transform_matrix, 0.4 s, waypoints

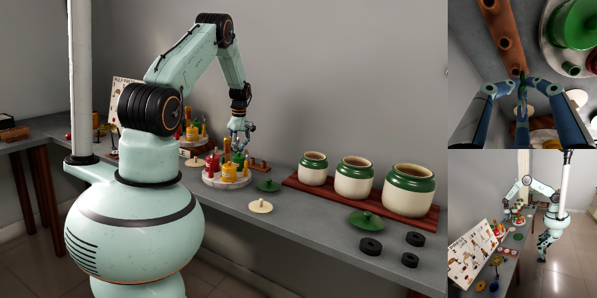R 559 120 829, 0 0 -100, -68 73 0, 9, tips 0 -13 147, 12 7 148, -10 6 148. Base. Camera -534 -571 1322, 77 53 -36, 58 -82 2
matrix: -0.730 -0.684 -0.002 0.559 -0.684 0.730 0.004 0.120 -0.001 0.004 -1.000 0.829; gripper: 0.009; thumb: 0.000 -0.013 0.147; index: 0.012 0.007 0.148; middle: -0.010 0.006 0.148
base: 0.000 0.000 0.000

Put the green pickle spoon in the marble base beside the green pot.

matrix: -0.730 -0.684 -0.003 0.559 -0.684 0.730 0.004 0.120 -0.001 0.004 -1.000 0.837; gripper: 0.000; thumb: 0.000 -0.007 0.144; index: 0.004 0.002 0.143; middle: -0.003 0.001 0.143
